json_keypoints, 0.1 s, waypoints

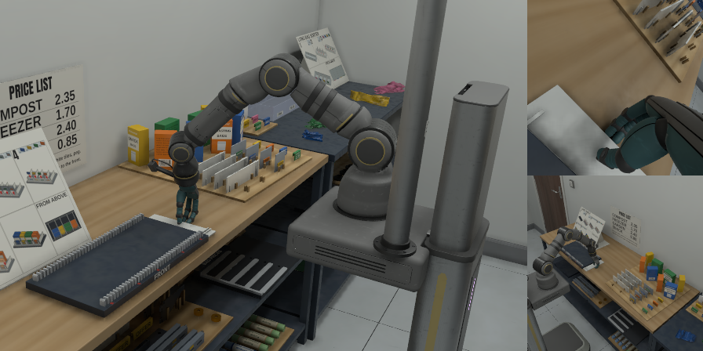R 519 76 16, 0 37 -93, 0 -93 -37, 16, tips 13 25 104, 17 53 105, 3 54 105. Base. Camera -327 1377 757, 40 -84 -36, -89 -45 6
{"arm": {"points": [519.6, 31.9, 127.5, 519.3, 93.2, 22.8, 519.4, 59.7, 9.4], "thumb": [12.5, 24.6, 104.4], "index": [17.5, 52.8, 105.0], "middle": [3.3, 53.8, 104.9]}, "base": [0.0, 0.0, 0.000]}

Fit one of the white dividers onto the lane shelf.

{"arm": {"points": [519.0, 36.0, 131.0, 518.9, 97.6, 26.3, 519.2, 62.9, 12.6], "thumb": [12.2, 25.3, 103.9], "index": [17.6, 53.8, 105.6], "middle": [3.3, 53.6, 104.8]}, "base": [-0.3, 0.6, 0.001]}
